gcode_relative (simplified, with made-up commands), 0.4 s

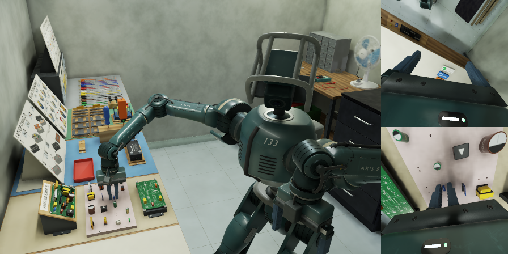R 491 -407 15, 0 0 -100, 96 -29 0, 14. L 350 366 317, 0 0 -100, 0 100 0, 110. Base. Camera 869 710 865, -51 -75 -43, -83 56 0

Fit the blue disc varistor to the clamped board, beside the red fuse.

T1 G91 G1 X0.0 Y0.0 Z0.0 A0.0 B0.0 C0.0 S0.0
